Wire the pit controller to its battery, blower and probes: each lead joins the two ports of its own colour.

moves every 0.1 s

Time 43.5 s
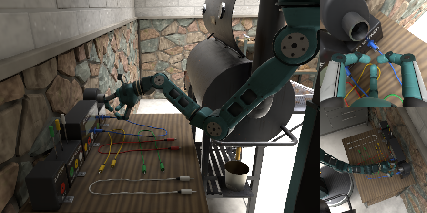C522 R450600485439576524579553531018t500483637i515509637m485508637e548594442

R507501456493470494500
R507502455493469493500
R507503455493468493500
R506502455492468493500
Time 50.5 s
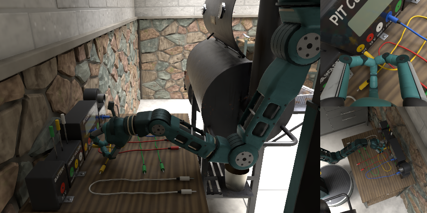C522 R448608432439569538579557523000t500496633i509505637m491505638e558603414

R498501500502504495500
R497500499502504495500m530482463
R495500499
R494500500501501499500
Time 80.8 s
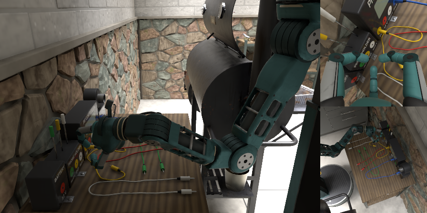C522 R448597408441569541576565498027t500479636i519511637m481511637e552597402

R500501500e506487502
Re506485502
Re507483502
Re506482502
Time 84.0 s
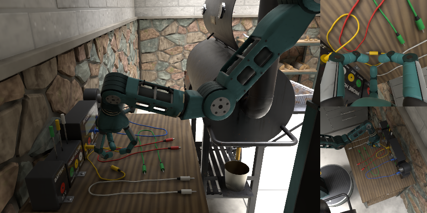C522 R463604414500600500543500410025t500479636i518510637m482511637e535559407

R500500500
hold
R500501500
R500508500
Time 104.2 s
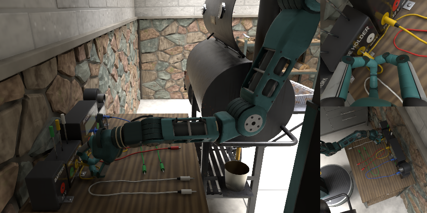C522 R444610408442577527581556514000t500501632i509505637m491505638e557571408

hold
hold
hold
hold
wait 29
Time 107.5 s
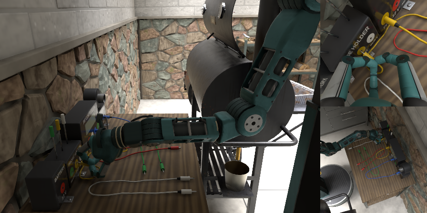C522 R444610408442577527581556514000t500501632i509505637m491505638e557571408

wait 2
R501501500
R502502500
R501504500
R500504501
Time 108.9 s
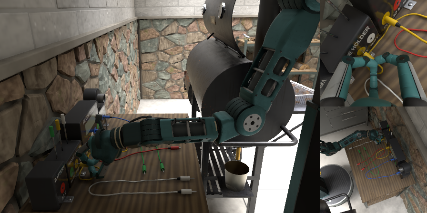C522 R444610408442577527582556514000t500501631i510506638m491505638e556571408

R498495499500499501500
R498495499i468482463
R498495500
R498496500
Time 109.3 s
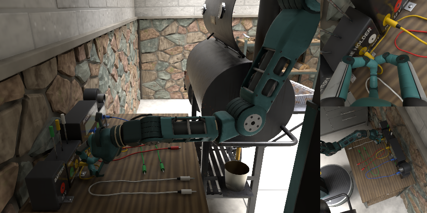C522 R444608408442577527581557515000t500501631i510506638m490505638e556571408

hold
R498498500
hold
hold
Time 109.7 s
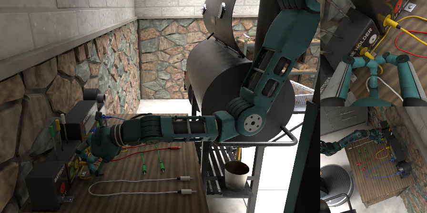C522 R444608408442577527581557515000t500502631i510506638m491505638e556571408

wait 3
R497499500
R495499500
R493499500t500514487
R491499500
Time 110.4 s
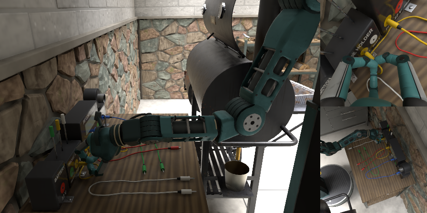C522 R443608407442577527581557515000t500502631i510506638m490505638e555571408

R491499501
R490497501
R488497501
R487497501
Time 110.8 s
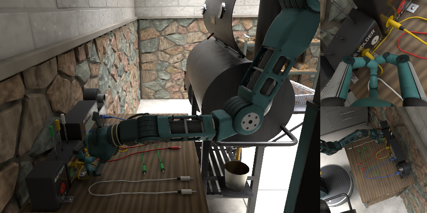C522 R441608407442577527581557515000t500502631i510506638m490506638e553570407

R487498501
R486497501
R484497501
R481497501
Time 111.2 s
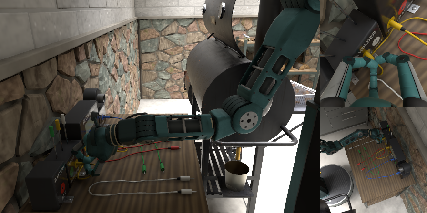C522 R441608408442577527582556515000t500503630i510506638m490506638e552569407

R495504500500500499500
hold
R495504501i468481462m533481461
Rm533481462
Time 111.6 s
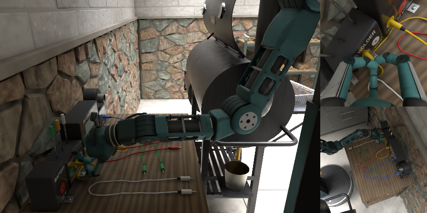C522 R441608408443578527582555515000t500503630i510506638m490506638e553570407

hold
hold
R496502501
R498502501
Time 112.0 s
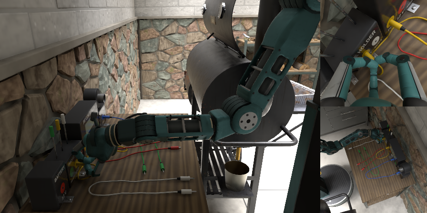C522 R441608408443578527582555515000t500503630i510506638m490506638e552570407

hold
hold
R499501500
hold
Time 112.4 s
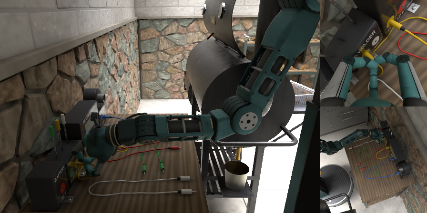C522 R441608408443578527582555515000t500503630i510506638m491505638e553570407

hold
hold
R499500500
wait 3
R500500500
hold
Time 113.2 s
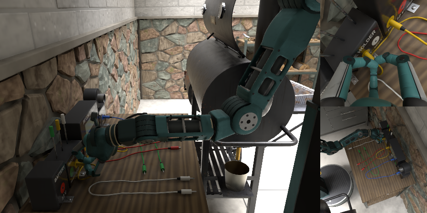C522 R441608408443578527582555515000t500503630i510506638m491505638e553570407

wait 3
Rt500511489i470483466m531482465
R499502500t500501497i480489481m520488480
Rt500487504i497498494m503498494
Rt500481507i505503499m495503499
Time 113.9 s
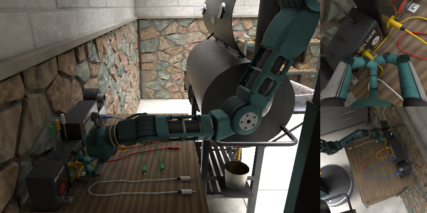C522 R441609407443578527582555515000t500501630i510506637m490506638e553570407

Rt500483507m495503499
hold
Rt500491504
Rt500492504
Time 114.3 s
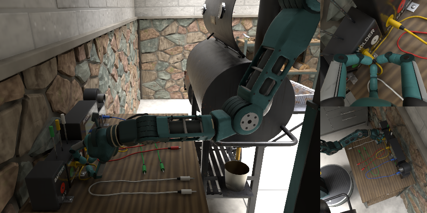C522 R442609407443577527582555515014t500487634i514508637m486508637e553570407

Rt500492504
R497500500500500500500
R498498501499502499500t500492504
R501494501498505496500
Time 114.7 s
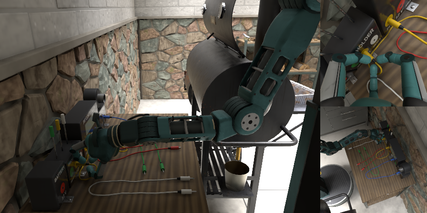C522 R442609408443577527582556514017t500483636i515508637m485508637e554570407

R509489505496510492500t500494503
R521486512494517486500
R533488519494521481500t500501500
R538492522495523479500t500505498
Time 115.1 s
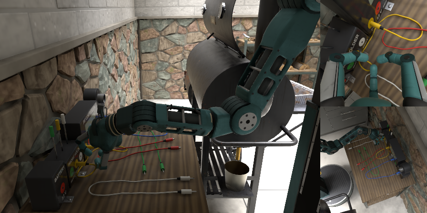C522 R451605412463588531591541493021t500478639i515508637m485509637e552569407

R539496524495523479500
R539500525496524479500
R540502526497524479500
R541503526497524479500
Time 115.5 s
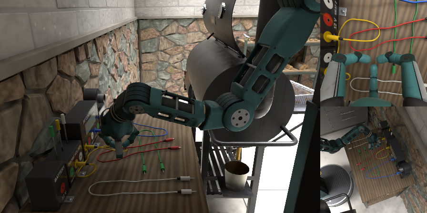C522 R468605422500595532591513460018t500483637i515508637m485509637e547567408

R542502527497524479500
R543501527497524479500
R544500528497524479500
R545500529497524480500
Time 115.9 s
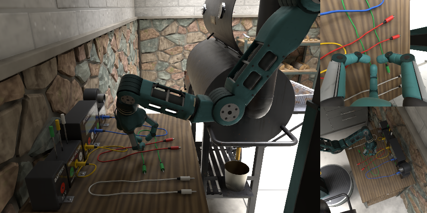C522 R487605433537591521572486432017t500483637i515508637m485509637e543565412

R540501526498523482500
R529502518498518486500
R517503510499512491500
R507502504
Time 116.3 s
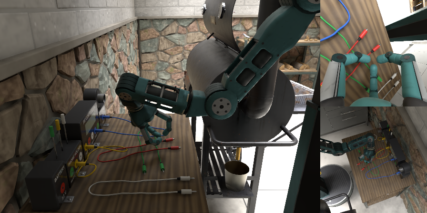C522 R500606441558582505548471417017t500483637i515508637m485509637e540563418

hold
R499500500500500500500
hold
hold
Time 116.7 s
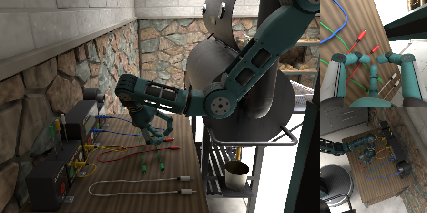C522 R500606441559581504546471416017t500483637i515508637m485509637e540563418

hold
R506505501500499500500
R512511501
R515516502500499500500
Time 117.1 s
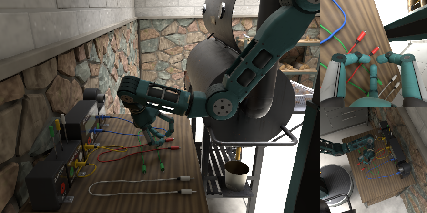C522 R503608441559581505547471417017t500483637i515508637m485509637e542564418

R515518502500499500500
R511517502500499500500
R506514501500499500500
R503510500
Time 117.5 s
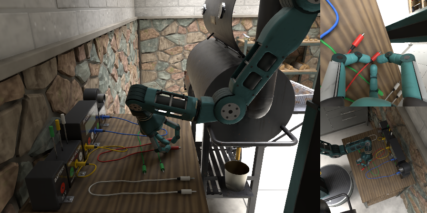C522 R507615442559581506548471418017t500483637i515508637m485509637e547567418

R501507500
R500504500
hold
hold
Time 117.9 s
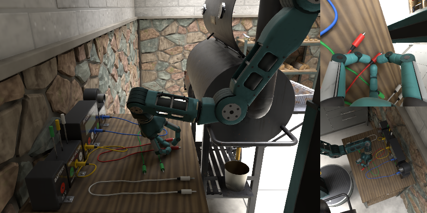C522 R507616442558581506549471418017t500483637i515508637m486508636e548568418

Rt500505500i495497500m504498500
hold
Rt500505500m504498500
Rt500505499i495497499m504498500
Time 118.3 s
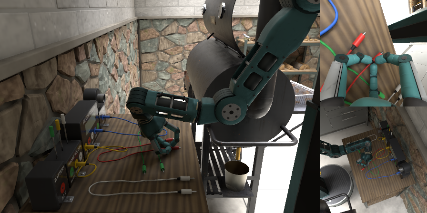C522 R507616442558581505549471418008t500487637i510506637m489506636e548568418

Rt500505499i498499499m504498500
Rt500500499m500500499
Rt500509493i489494491m512493489
Rt500517485i479488479m522487476
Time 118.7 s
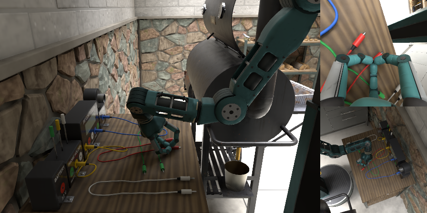C522 R507616442558581505549471418006t500489637i509505636m489506637e548568418

Rt500522479i474485471m528484466
Rt500521481i477487476m526485471
Rm527485470
Rt500523479i477487474m528484468
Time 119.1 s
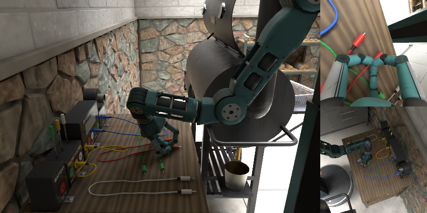C522 R507616442558581505549471418000t500490636i504502633m491505636e548568418

Ri476486473m528484467
hold
Rt500524478
hold
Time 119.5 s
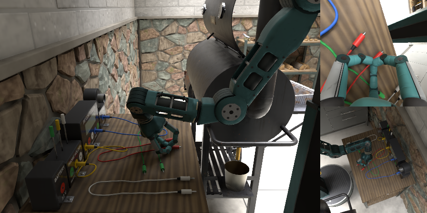C522 R507616442558581505549471418000t500490637i504502633m491505637e548568418

Rm529483466
hold
hold
Rt500524477i475486472m529483465
